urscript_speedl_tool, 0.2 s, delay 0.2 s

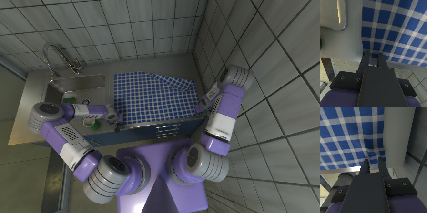R 283 960 376, 0 100 0, 98 0 22, 28. L -286 961 298, 0 100 0, 99 0 16, 26. Camera 974, 0 91 41, 100 0 0

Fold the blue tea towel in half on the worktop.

speedl(in_tool([-0.004, -0.020, 0.000, 0.00, 0.00, 0.00]), a=5) # right
rq_move(217) # right
speedl(in_tool([-0.005, 0.023, 0.000, 0.00, 0.00, 0.00]), a=5) # left
rq_move(221) # left
